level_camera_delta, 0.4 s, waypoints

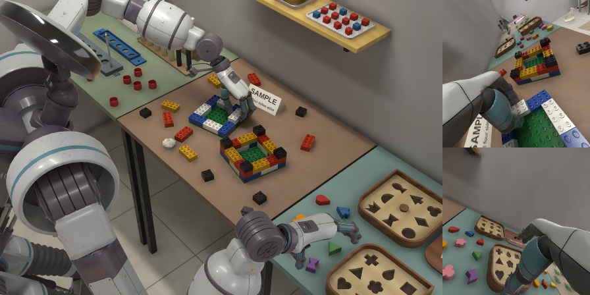R 244 1094 815, 35 93 14, 87 -37 33, 119, tips 21 -14 152, 30 130 154, 6 130 155. L 45 1235 1507, 4 100 2, -81 2 58, 26, tips 22 -35 153, 29 -81 154, 6 -81 154. Base. Camera 1281, 0 68 73, 100 1 0

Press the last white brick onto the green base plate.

R500500500499499501500t500500500i500500500m500500500 L500507502499500500486t503473491i500518494m500509497 B500500500
